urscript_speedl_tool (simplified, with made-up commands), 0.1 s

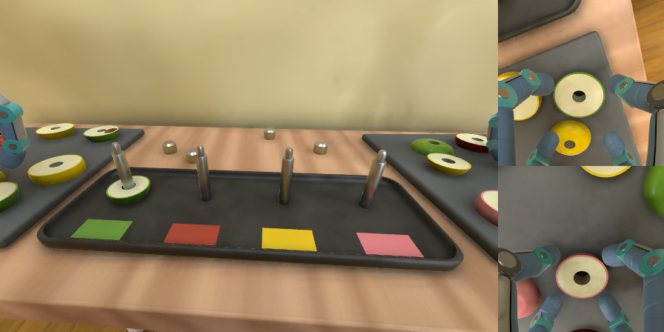R 344 121 223, 0 100 -1, 69 1 72, 49, tips 0 -31 123, 31 0 123, 0 31 123, -31 0 123. L -254 90 161, 1 100 0, 36 0 -93, 60, tips 0 36 123, 37 0 123, 0 -37 123, -37 0 123. Base. Head -2 30. Camera 154, 0 50 86, 100 0 0

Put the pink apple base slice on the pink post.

right: speedl(in_tool([0.001, 0.007, 0.012, 0.00, 0.00, 0.00]), a=5)
right: rq_move(177)
right: set_thumb([0.000, 0.009, 0.000])
right: set_index([0.000, 0.000, 0.000])
right: set_middle([0.000, 0.000, 0.000])
right: set_ring([0.000, 0.000, 0.000])
left: speedl(in_tool([0.000, 0.000, 0.000, 0.00, 0.00, 0.00]), a=5)
left: rq_move(134)
left: set_thumb([0.000, 0.000, 0.000])
left: set_index([0.000, 0.000, 0.000])
left: set_middle([0.000, 0.000, 0.000])
left: set_ring([0.000, 0.000, 0.000])
set_base([0.000, 0.000, 0.00])
set_head([0.00, 0.00])
